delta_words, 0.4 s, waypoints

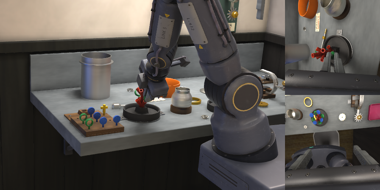R 415 171 1457, 0 100 0, 89 0 46, 110. L 40 420 1358, -11 75 65, 36 64 -68, 8. Base. Camera 499, 2 29 96, 100 -6 0

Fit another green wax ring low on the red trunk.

R left 1 away 1 tipaway 0 L down 1 tipaway 0 open 15 B500500500
